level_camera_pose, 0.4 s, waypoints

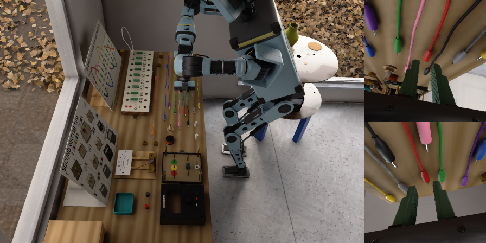R 60 1373 1754, -3 79 61, -100 -3 -2, 24. L 73 1373 1382, 3 78 -63, 100 0 5, 19. Base. Camera 1420, 3 74 67, 100 -4 0
R515843689497579561400497498024 L518843595503578437600500505019 B500500500

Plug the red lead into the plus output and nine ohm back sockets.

R514851693497579562400499496024 L519851591503578437600500504019
